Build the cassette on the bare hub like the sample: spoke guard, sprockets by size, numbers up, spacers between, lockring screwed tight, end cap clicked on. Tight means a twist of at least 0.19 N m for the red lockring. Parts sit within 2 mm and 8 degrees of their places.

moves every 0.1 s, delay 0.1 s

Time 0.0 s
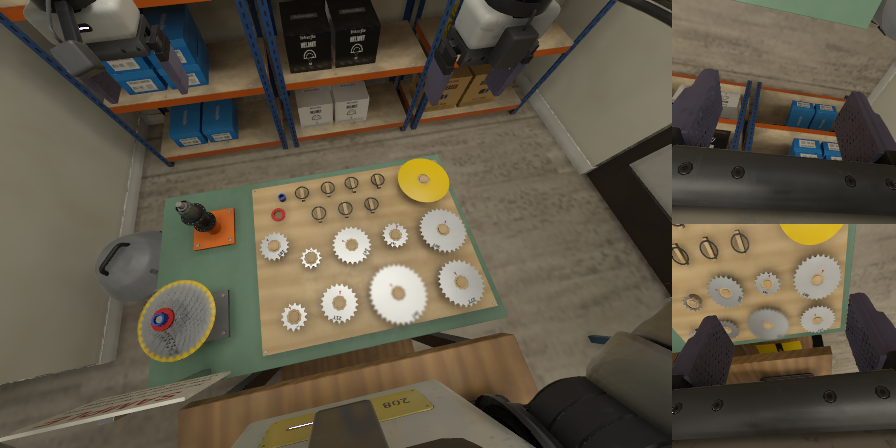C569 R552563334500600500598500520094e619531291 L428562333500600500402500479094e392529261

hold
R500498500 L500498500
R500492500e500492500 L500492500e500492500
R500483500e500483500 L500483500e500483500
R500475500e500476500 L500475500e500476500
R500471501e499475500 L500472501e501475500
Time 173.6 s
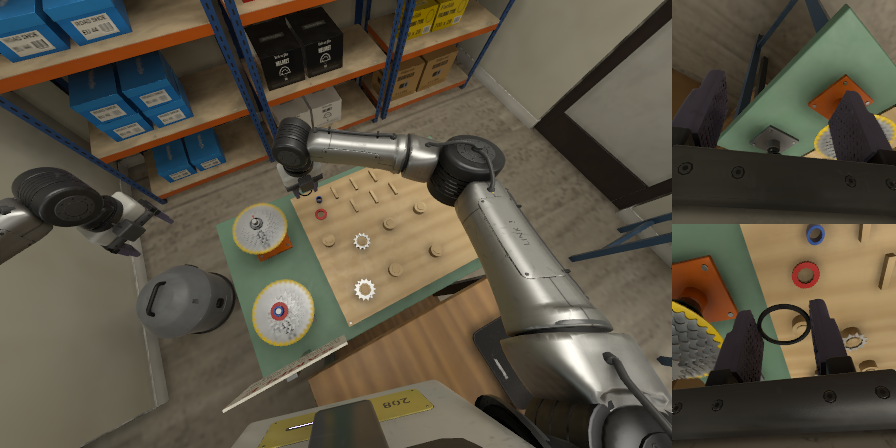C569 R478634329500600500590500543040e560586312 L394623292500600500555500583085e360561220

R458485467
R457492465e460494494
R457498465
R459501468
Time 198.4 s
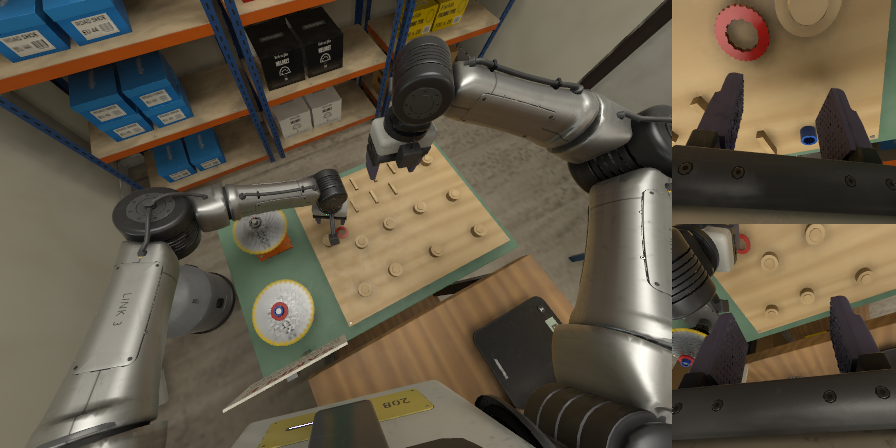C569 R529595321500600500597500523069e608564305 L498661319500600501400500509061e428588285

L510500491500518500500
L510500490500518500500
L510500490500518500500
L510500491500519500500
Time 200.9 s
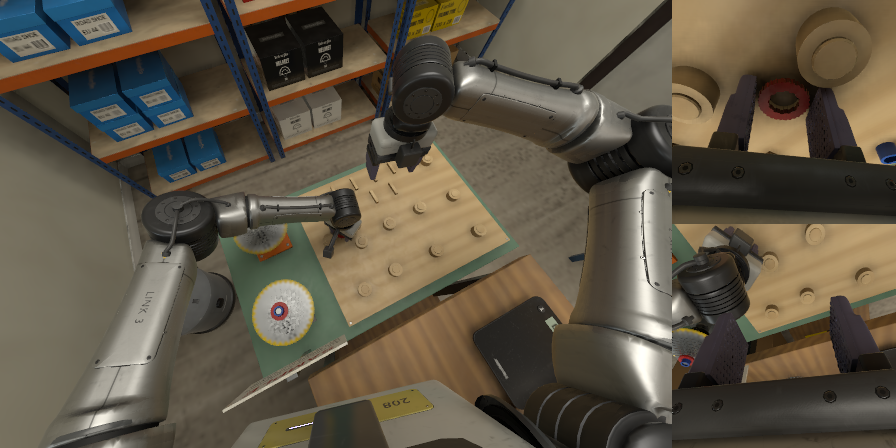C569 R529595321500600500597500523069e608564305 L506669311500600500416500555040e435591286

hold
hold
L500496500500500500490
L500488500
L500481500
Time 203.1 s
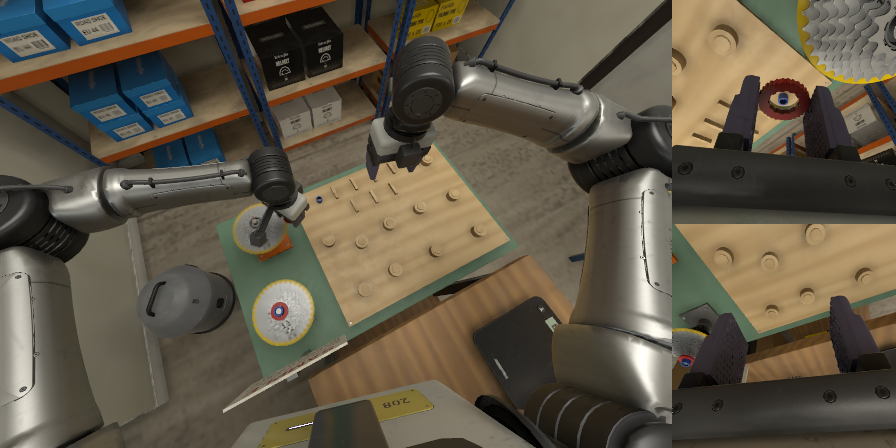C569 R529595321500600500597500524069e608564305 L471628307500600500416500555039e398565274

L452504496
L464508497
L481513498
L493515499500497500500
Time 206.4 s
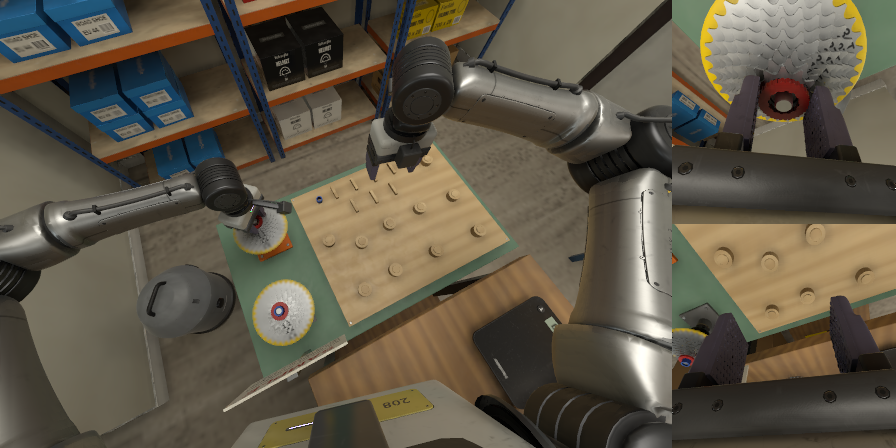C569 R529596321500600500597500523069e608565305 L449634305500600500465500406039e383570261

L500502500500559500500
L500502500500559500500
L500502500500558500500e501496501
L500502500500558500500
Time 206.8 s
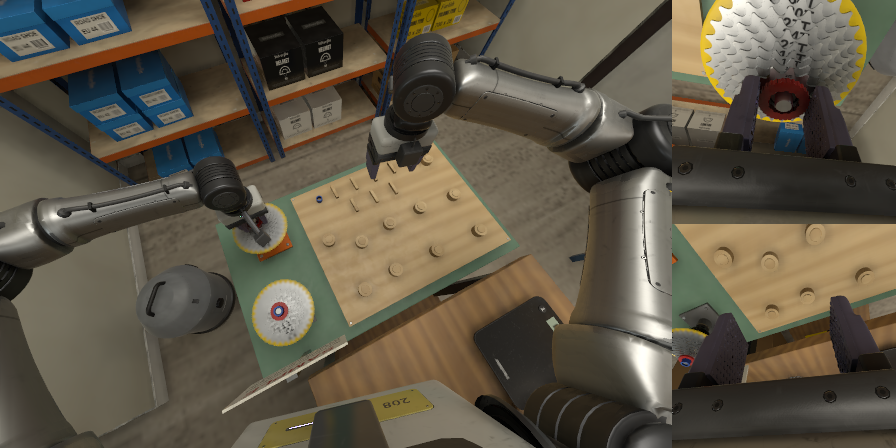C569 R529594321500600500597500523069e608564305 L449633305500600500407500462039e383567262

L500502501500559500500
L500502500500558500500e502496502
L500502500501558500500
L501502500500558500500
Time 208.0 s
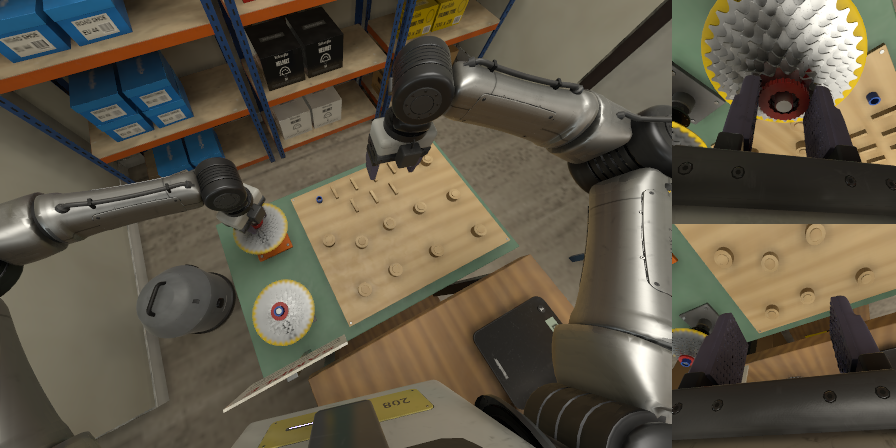C569 R529595321500600500597500523069e608564305 L449634305500600500547500588039e384564263

L501501500500558500500
L501501500500558500500e500499500
L501501500500558500500
L501501500500558500500e501496501
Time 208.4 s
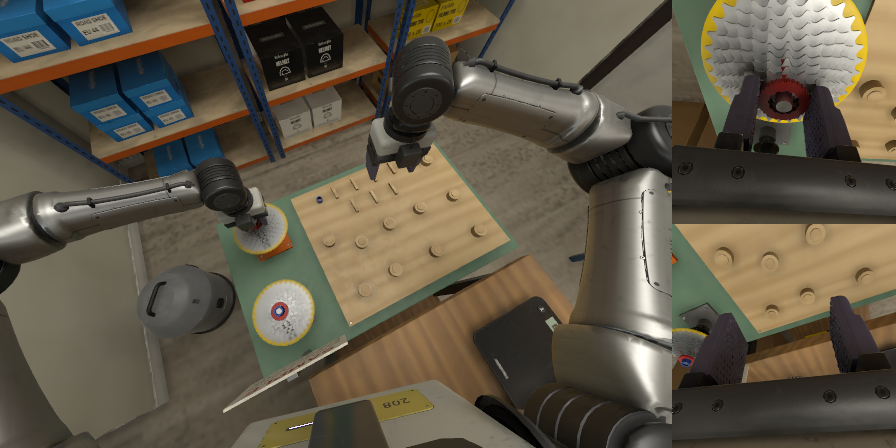C569 R529595321500600500597500523069e608564305 L449633305500600500597500526039e384562263

L500501500500558500500
L500501500500558500500
L500501500500554500500e500498500
R500500500 L500501500500535500500
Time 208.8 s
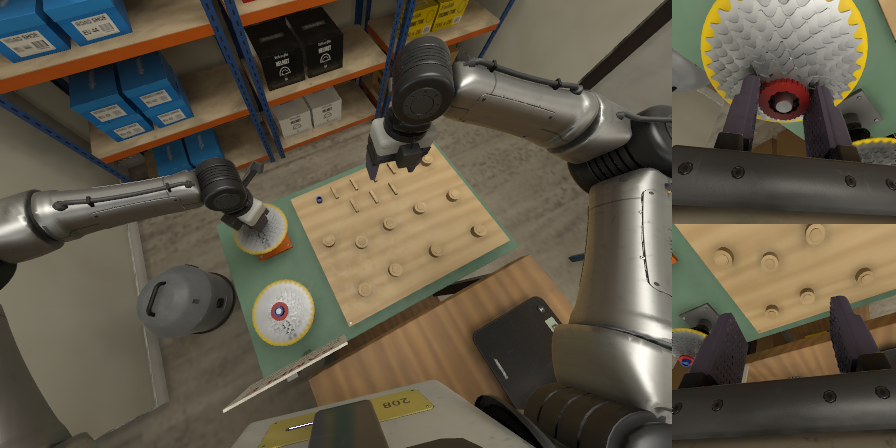C569 R529595321500600500597500523069e608564305 L449634305500600500585500447039e384562263

L500501500500514500500
hold
hold
L500501500500500500515
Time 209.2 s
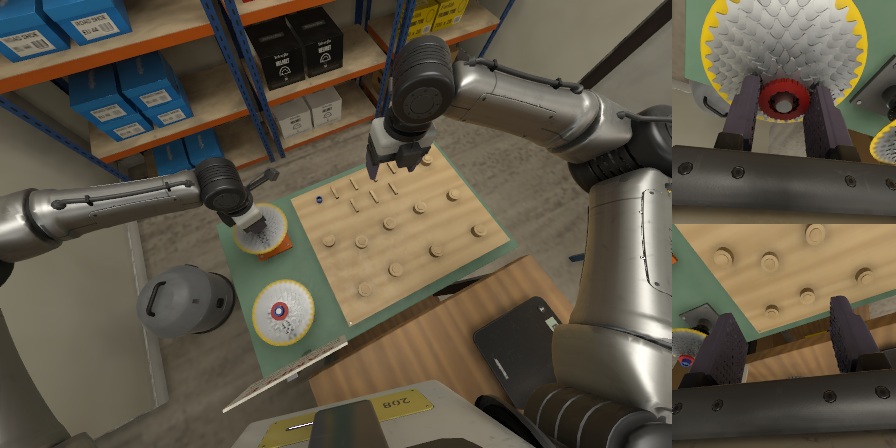C569 R529595321500600500597500523069e608564305 L449634305500600500564500423039e385561263

hold
hold
L500501500500499500500
hold
hold
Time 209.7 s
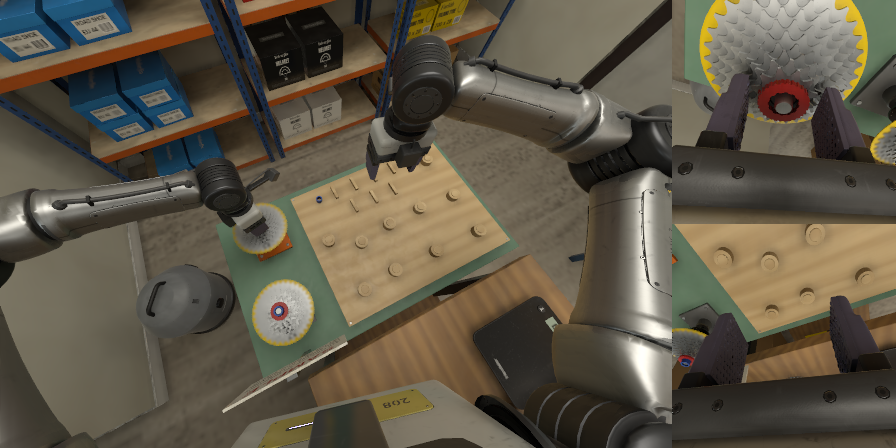C569 R529595321500600500597500523069e608564305 L449634305500600500564500423054e385561263

hold
hold
L500499500500496500500
L500499500500477500500
L500500500500456500500e500501500
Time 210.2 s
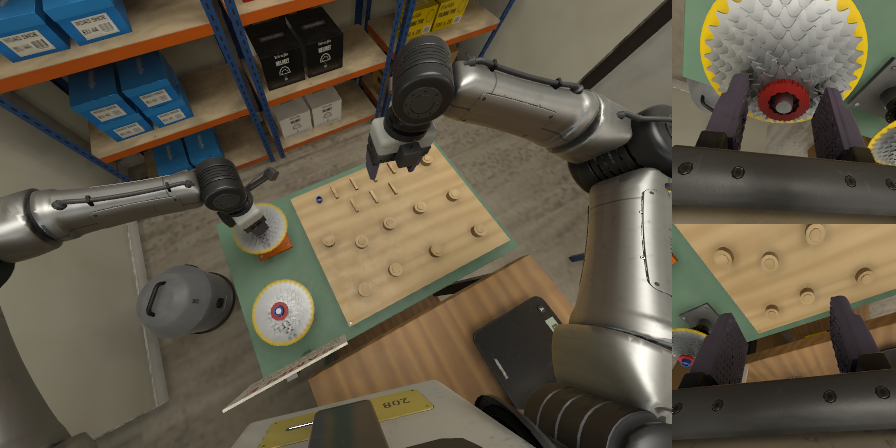C569 R529595321500600500597500523069e608564305 L449634305500600500568500426054e385561263

L500500500500444500500
L500500501500441500500
L500500500500441500500e500502500
L500501500500441500500
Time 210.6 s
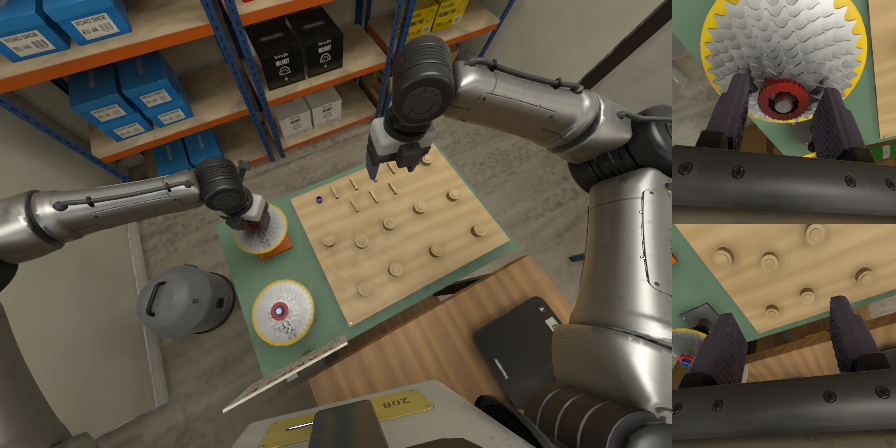C569 R529595321500600500597500523069e608564305 L449634306500600500600500496054e384562263

L500500500500442500500
L500500500500441500500e500502500
L500500500500441500500
L500500500500441500500
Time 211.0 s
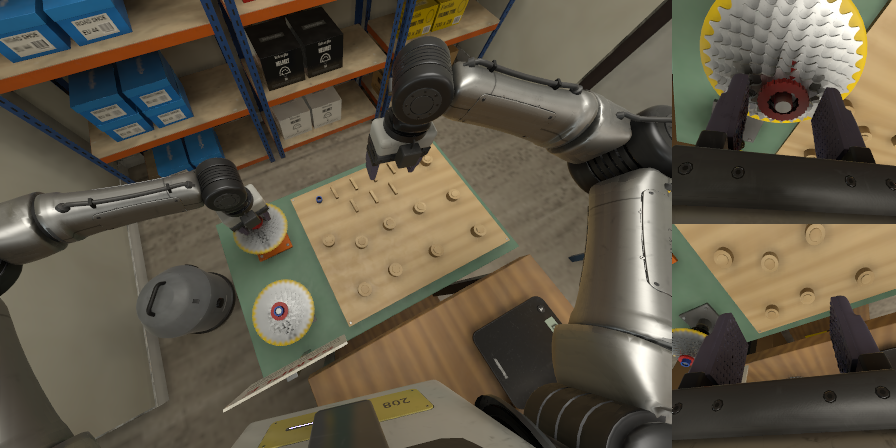C569 R529595321500600500597500523069e608565305 L449634305500600500571500571054e384564263

L500500500500442500500e500502499
L500500500500442500500
L500500500500441499500
L500500500500441499500e499502499
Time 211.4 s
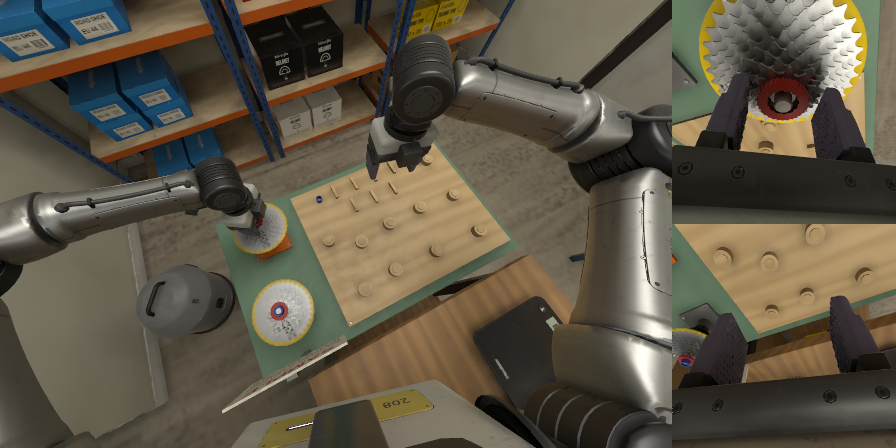C569 R529595321500600500597500524069e608564305 L449633306500600500496500600054e384564263

L500500500500441500500
L501500500500441500500
L500501500500441500500
L500500500500442500500e500502500
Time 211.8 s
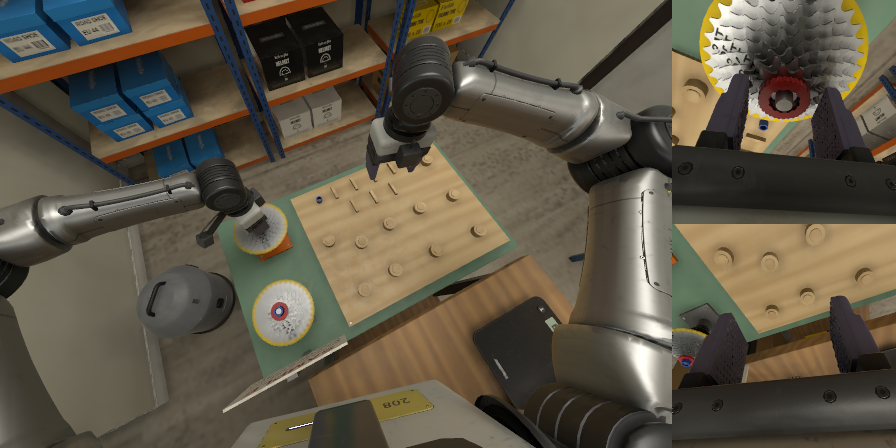C569 R529595321500600500597500523069e608564305 L450634305500600500423500564054e384566262

L500500500500441500500
L500499500500442499500
L500500500500441499500e499502499
L500500500500441500500
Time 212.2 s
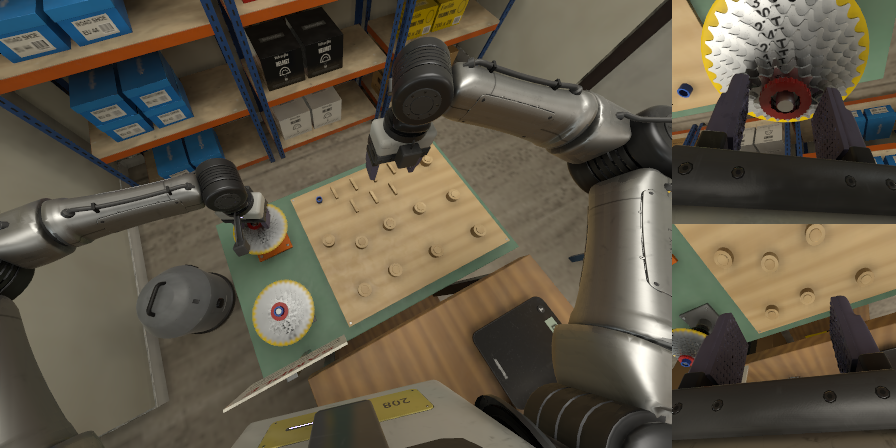C569 R529595321500600500597500523069e608564305 L449634305500600500401500486054e383568262

L500500500500442500500
L500500500500442500500
L500500499500441500500e499502499
L500500500500441500500
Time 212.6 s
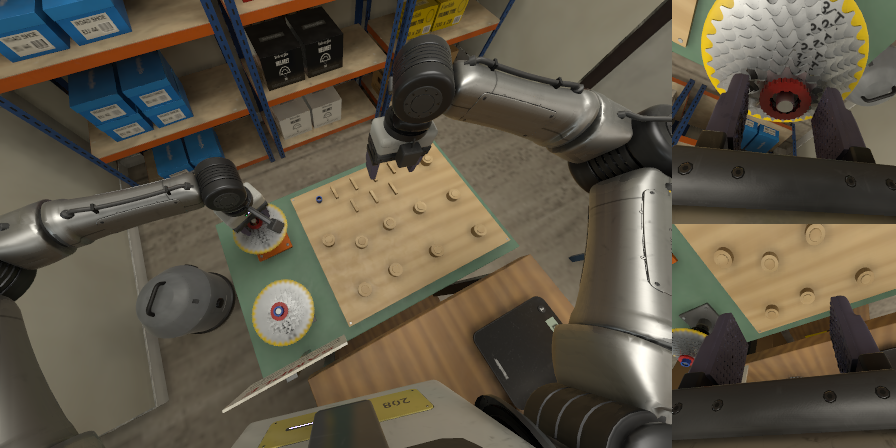C569 R529595321500600500597500523069e608564305 L449634305500600500443500418054e383569262

L500500500500441499500
L500501500500445499500e500506499
L500500500500464500500
hold
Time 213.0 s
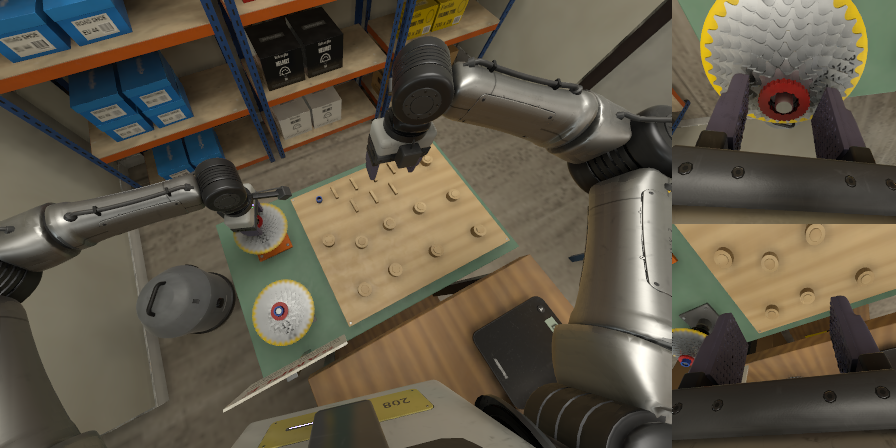C569 R529595321500600500597500523069e608565305 L449634305500600500518500402054e383571261

hold
L500500500500500500474
hold
hold
hold
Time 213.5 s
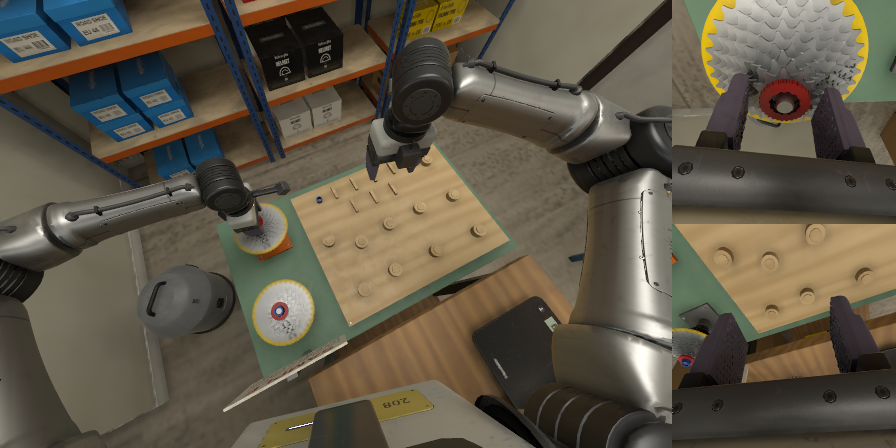C569 R529596321500600500597500523069e608565305 L449634306500600500524500403052e383571261

hold
L500500500
L500500500500504500500
L500500500500523500500
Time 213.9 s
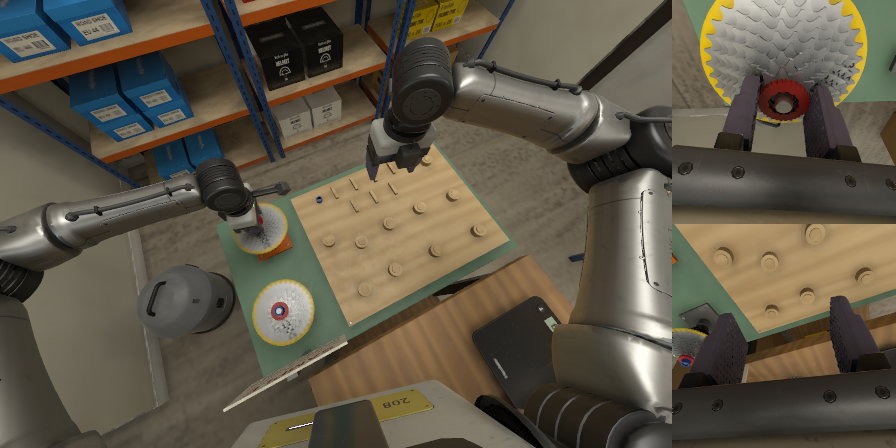C569 R529596321500600500597500523069e608565305 L449634305500600500523500403039e383571261

L500500501500545500500e500494501
L500500501500557500500
L500500501500559500500
L500500501500558500500
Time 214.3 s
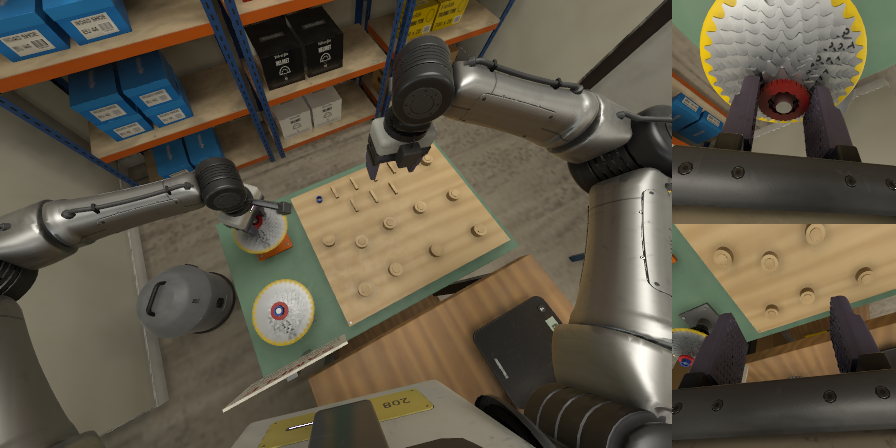C569 R529595321500600500597500523069e608564305 L449634305500600500453500412039e383569262

L500500501500559500500e502495502
L500500501500559500500
L500500501500559500500
L500500501501559500500e501496501
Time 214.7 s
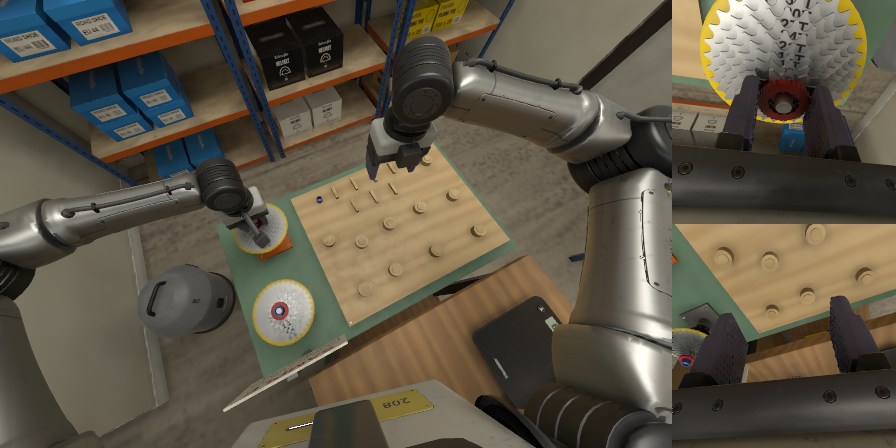C569 R529595321500600500597500523069e608564305 L449634305500600500406500465039e383568262

L500500501501559500500
L501500501500559500500
L501500501500559500500e502496502
L501500501500559500500
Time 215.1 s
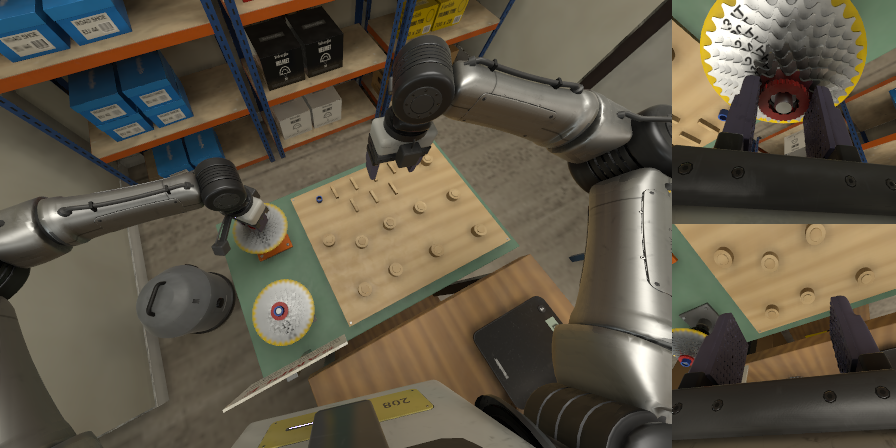C569 R529595321500600500597500523069e608564305 L449634305500600500411500546039e383566262

L501500501500559500500
L501500501500559500500e500496501
L501500501500559500500
L501500501500559500500
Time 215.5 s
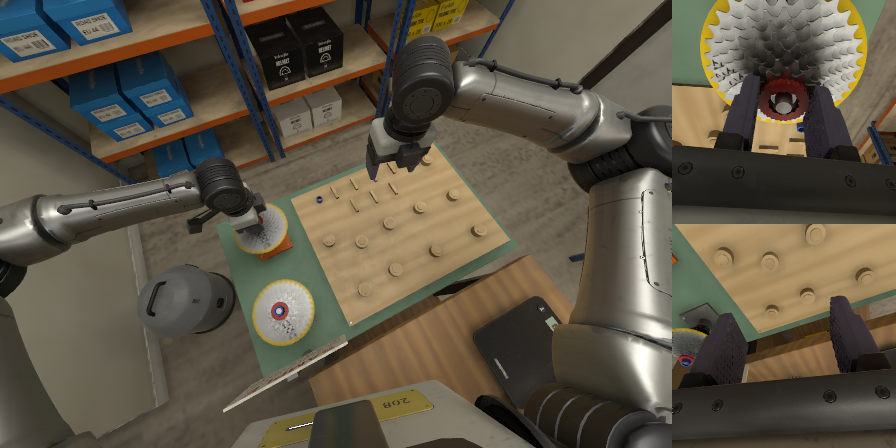C569 R529595321500600500597500523069e608564305 L449634305500600500474500597039e384565262

L501500501500559499500e502496501
L501500500500559499500
L501500500500559500500
L501500500500559500500
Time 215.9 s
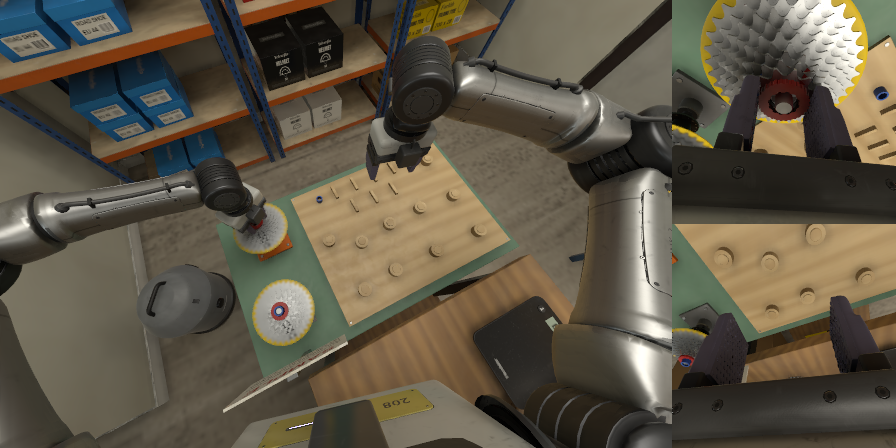C569 R529595321500600500597500523069e608564305 L449634305500600500554500584039e384563263

L501500500500559500500e501495501
L501499500500558500500
L501499500500559500500
L501499500500559500500e500497500
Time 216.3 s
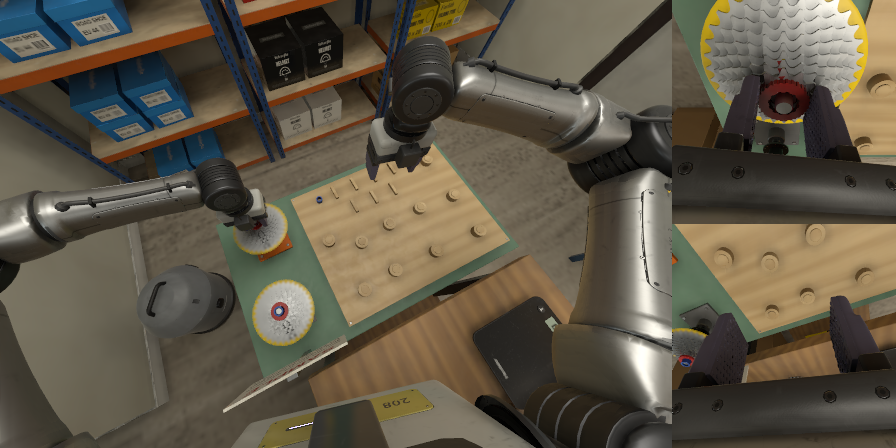C569 R529595321500600500597500523069e608564305 L449634305500600500599500517039e384562263

L501499500500559500500
L501499500500559500500
L501499500500555500500e501495501
L500499500500536500500
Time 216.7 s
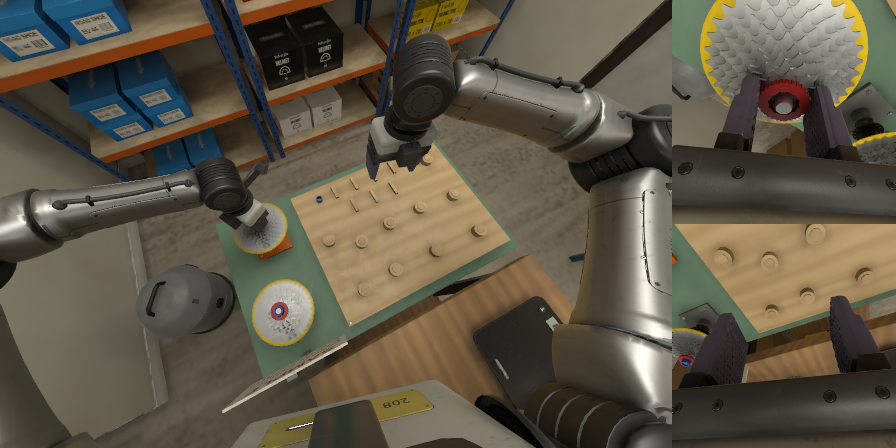C569 R529595321500600500597500523069e608564305 L449634305500600500579500438039e385561263

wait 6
L500498500
hold
hold
L500498500500500500515
hold
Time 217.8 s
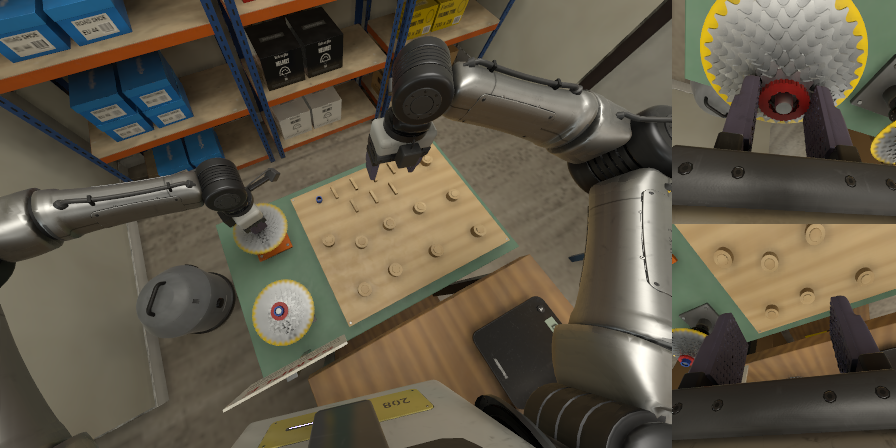C569 R529595321500600500597500523069e608564305 L449634305500600500564500423039e385561263

hold
hold
hold
hold
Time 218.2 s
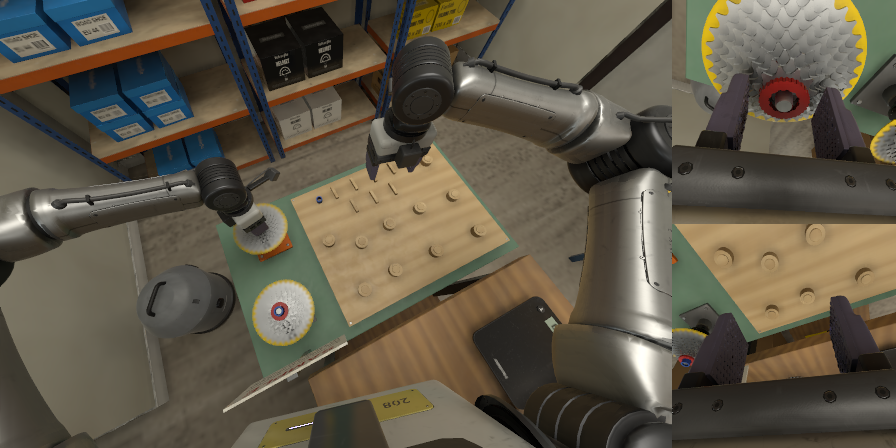C569 R529595321500600500597500523069e608564305 L449634305500600500564500423054e385561263

L500501500
hold
L500501500500488500500
L500501500500466500500
L500500500500448500500
L500500500500442500500e500501500
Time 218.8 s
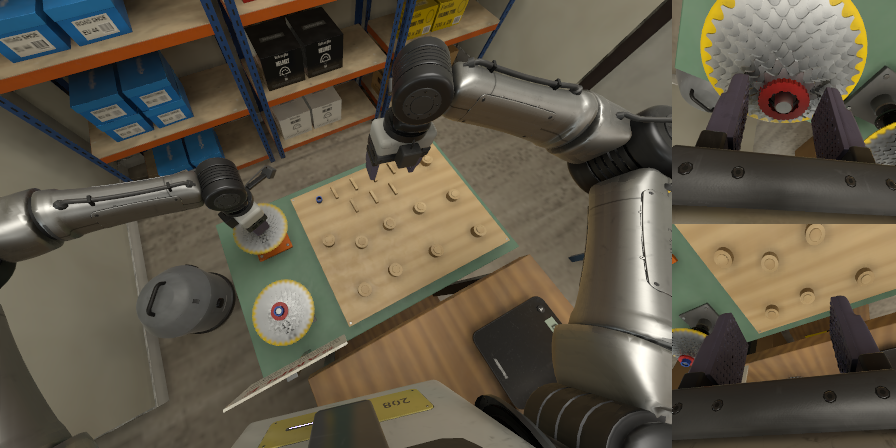C569 R529595321500600500597500523069e608564305 L449634305500600500578500437054e385561263

L500500500500442500500
L500500500500441500500
L500500500500441500500e499504499
L500500500500441500500
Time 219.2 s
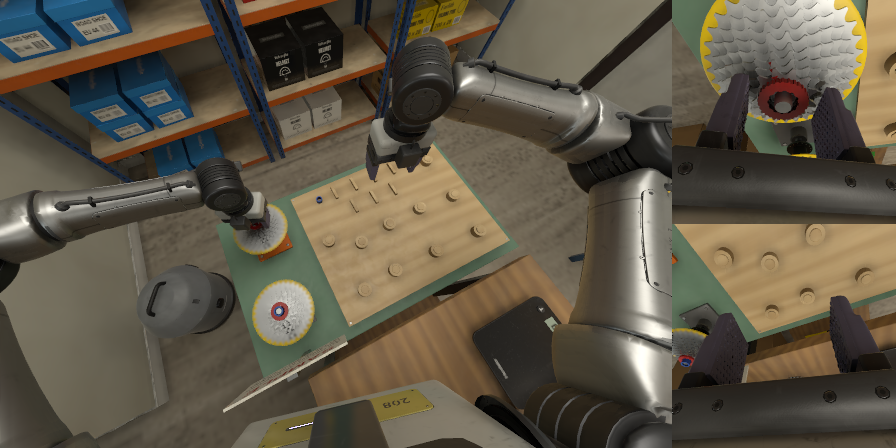C569 R529595321500600500597500523069e608565305 L449634306500600500599500515054e384563263

L500500500500441500500e500500500
L500500500500441500500
L500500500500442500500
L500500500500441500500e499503499
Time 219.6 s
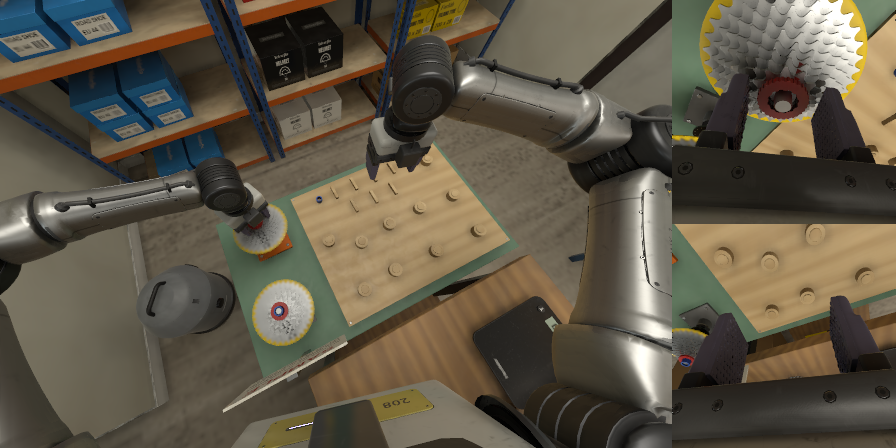C569 R529595321500600500597500523069e608564305 L449634306500600500555500583054e384563263

L500500500500441500500
L500500500500441500500
L500500500500442500500e499502500
L500500500500442500500
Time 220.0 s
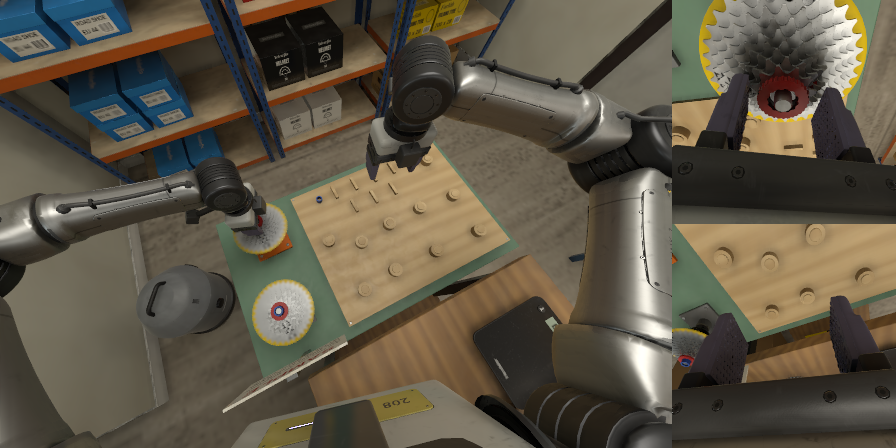C569 R529595321500600500597500523069e608564305 L449634306500600500475500597054e384565262

L500500500500441500500
L500500500500441499500e499502499
L500500500500441500500
L500500500500441500500
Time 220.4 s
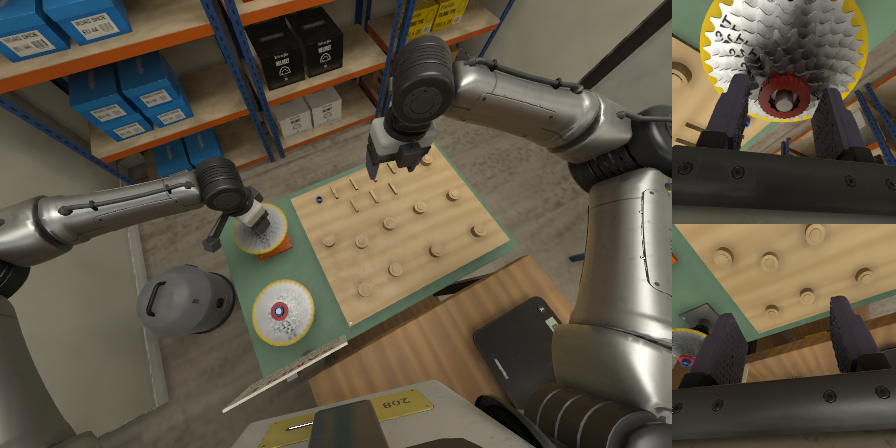C569 R529595321500600500597500523069e608564305 L449634306500600500412500547054e384566262

L500500500500441500500
L500500500500442499500e498503498
L500500500500441500500
L500500500500441500500
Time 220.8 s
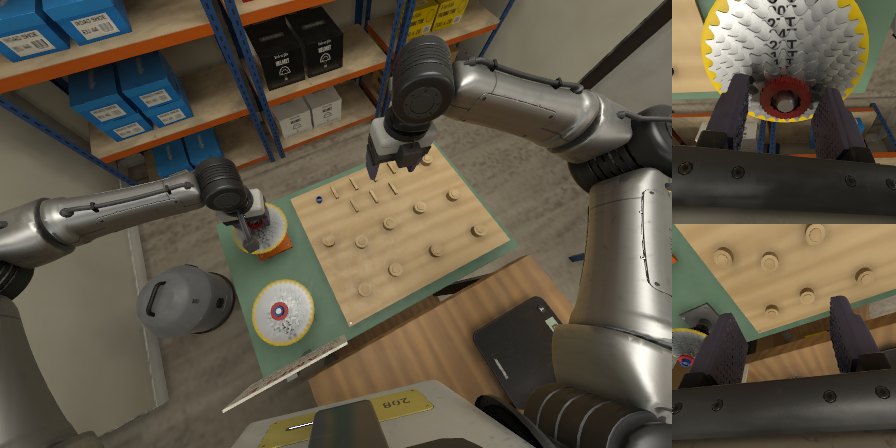C569 R529595321500600500597500523069e608564305 L449634306500600500410500457054e383568262

L500500500500441500500e499503499
L500500499500441500500
L500500500500441500500
L500500500500442499500e500505499
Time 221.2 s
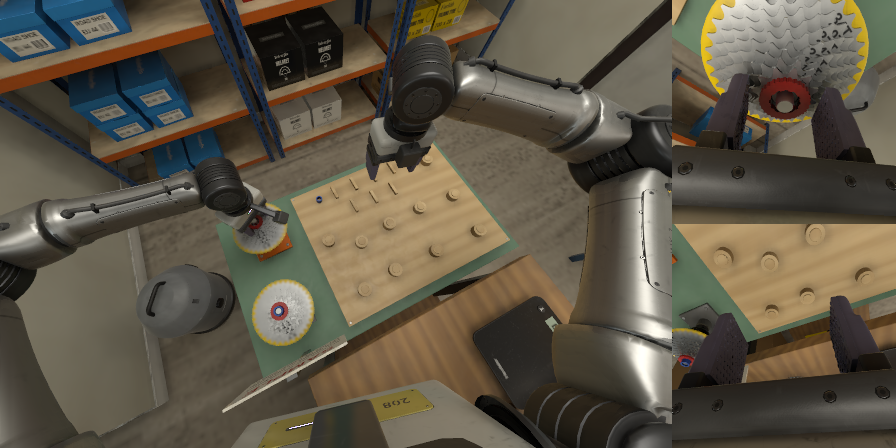C569 R529595321500600500597500523069e608564305 L449634305500600500461500408054e383569262

L500500500500454500500
L500500500500476500500
hold
hold
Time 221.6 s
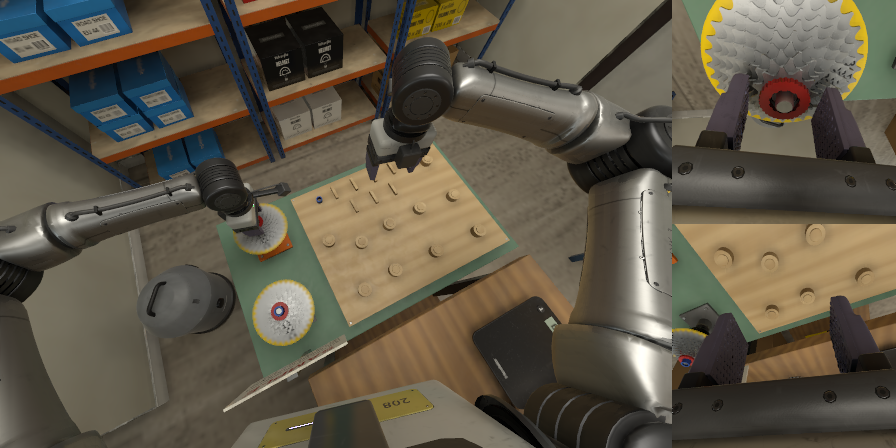C569 R529596321500600500597500523069e608565305 L449634305500600500523500403054e383571261

L500500500500500500474
hold
hold
hold
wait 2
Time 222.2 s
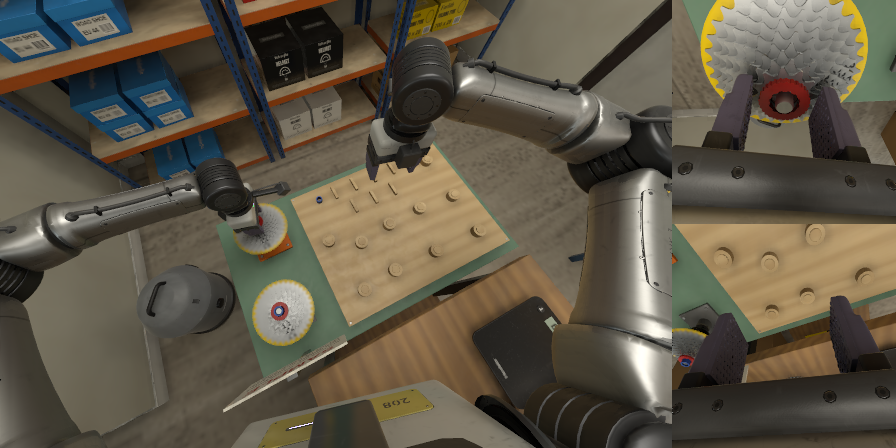C569 R529596321500600500597500523069e608565305 L449634305500600500523500403044e383571261

hold
hold
L500500501500513500500
L500500501500535500500e499496500
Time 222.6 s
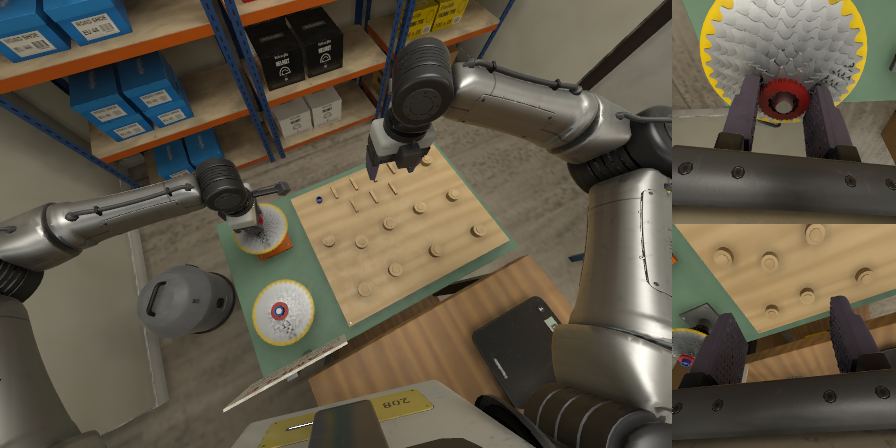C569 R529596321500600500597500523069e608565305 L449634305500600500522500402039e383571261

L500500501501552500500
L500500501501558500500
L500500501500559500500e500493501
L500500501500559500500
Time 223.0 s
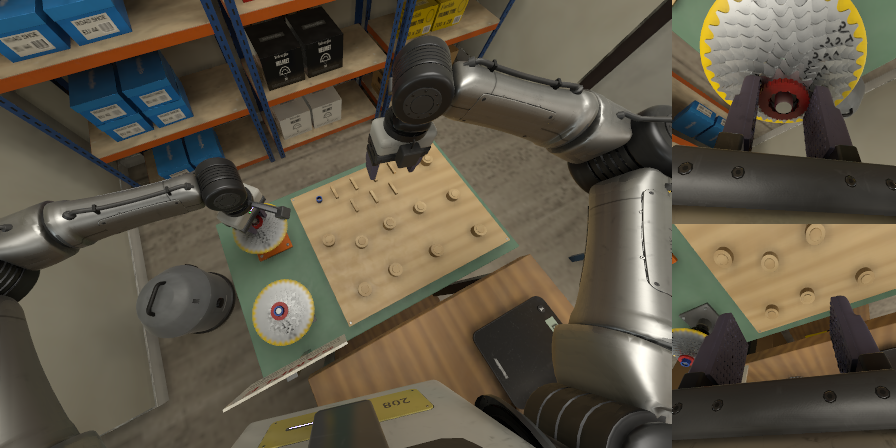C569 R529595321500600500597500523069e608564305 L449634305500600500453500412039e383570261

L500500501501559500500
L500500501501559500500
L500500501500559500500e501496501
L500500501500559500500
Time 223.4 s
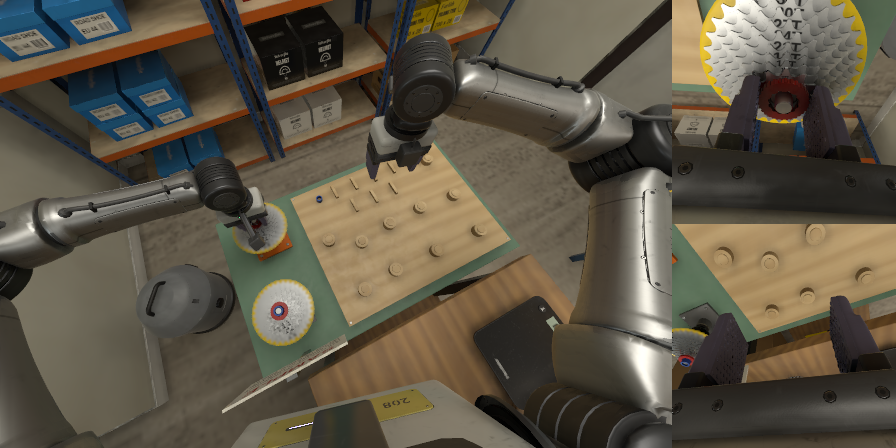C569 R529595321500600500597500523069e608564305 L449633305500600500403500475039e383567262

L500500501500559500500e502494502
L501500501501559500500
L501500501501559500500
L501500501500559500500e500495501
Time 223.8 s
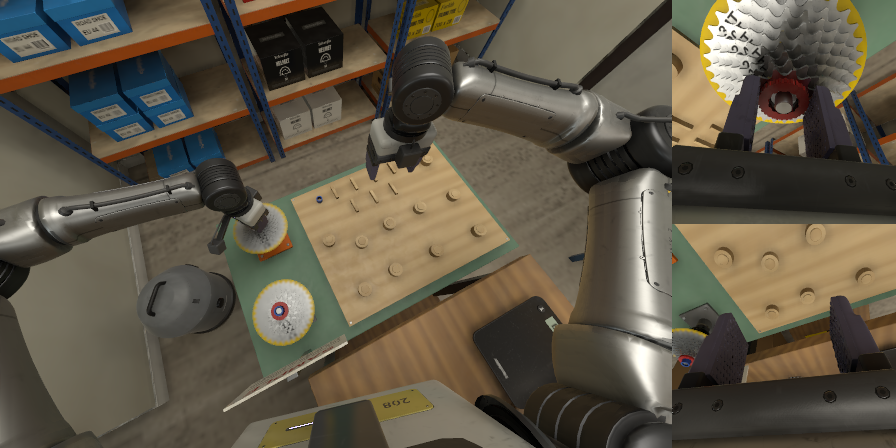C569 R529595321500600500597500523069e608564305 L449634305500600500417500555039e384566262

L501500501500559500500
L501500501500559500500
L501499501500559500500
L501499501500559500500e500495500
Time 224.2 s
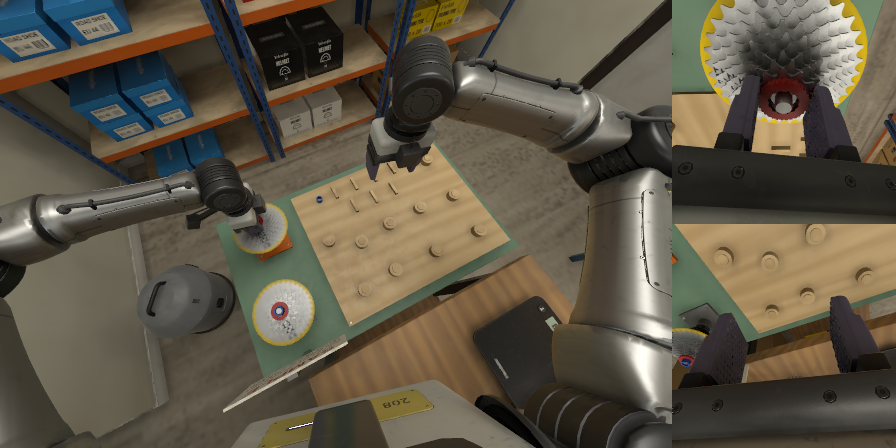C569 R529595321500600500597500523069e608564305 L449634305500600500485500599039e384565262

L501499501500559499500
L501499500500559499500
L501499500500559500500e501495501
L501499500501559500500
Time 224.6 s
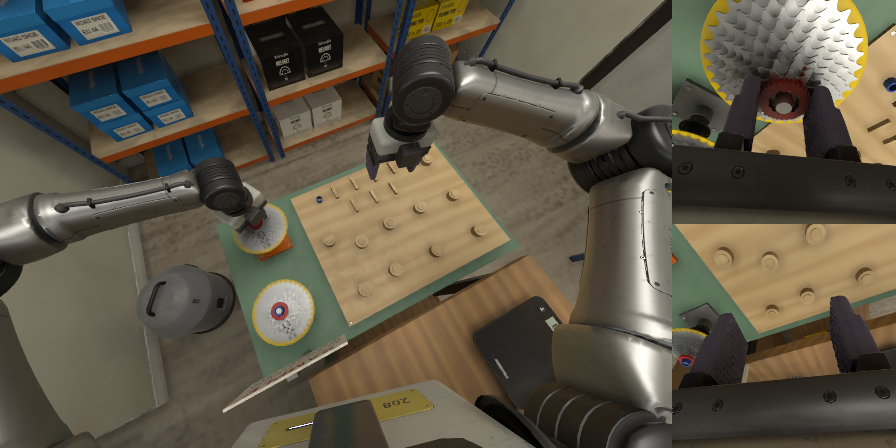C569 R529595321500600500597500523069e608564305 L449634305500600500563500578039e384564263

L501499500500559500500
L501499500500559500500
L501499500500559500500e500496500
L501499500500559500500
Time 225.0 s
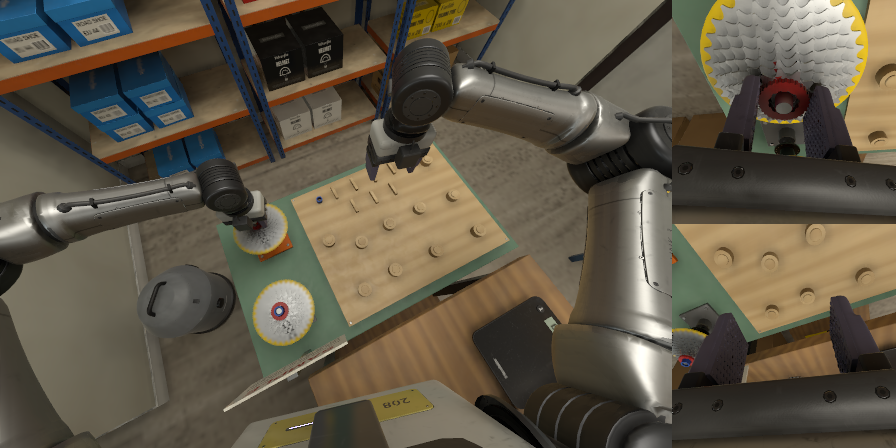C569 R529596321500600500597500523069e608565305 L449635306500600500600500506039e384563263

L500499500500559500500e500495500
L500499500500559500500
L500499500500547500500
L500499500500524500500
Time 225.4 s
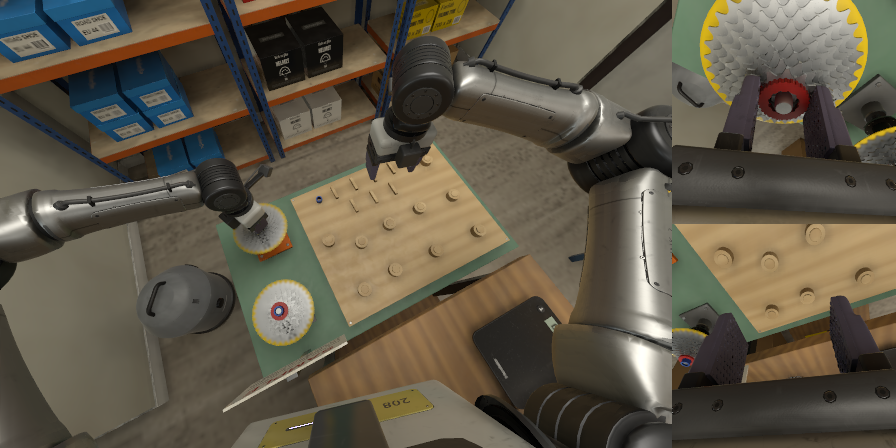C569 R529595321500600500597500523069e608564305 L449634305500600500572500431039e385561263

L500499500500507500500
hold
hold
L500499500500500500515
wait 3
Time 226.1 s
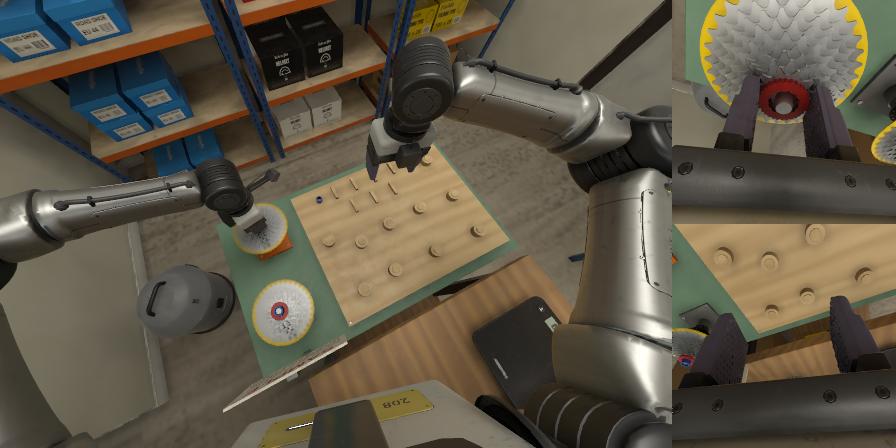C569 R529595321500600500597500523069e608564305 L449634305500600500563500422039e385562263

hold
hold
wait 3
L500501500
L500501500500488500500
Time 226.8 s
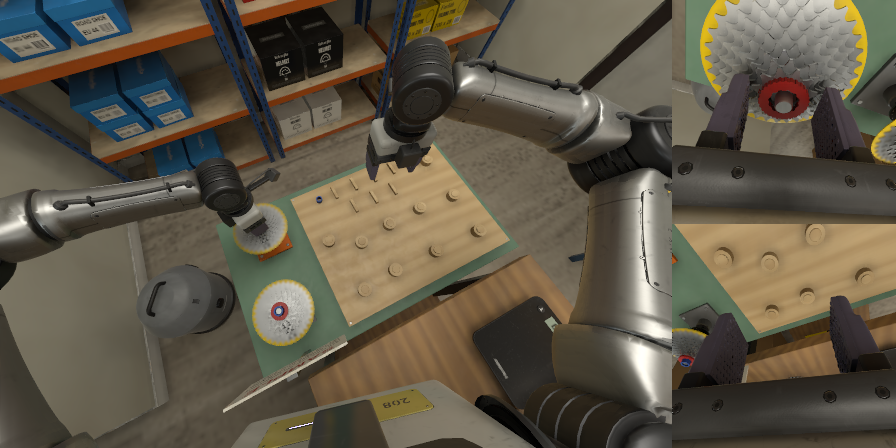C569 R529595321500600500597500523069e608564305 L449634305500600500563500422054e385561263

L500501500500468500500e500500500
L500500500500452500500
L500500500500446500500
L500500500500445500500e500501500
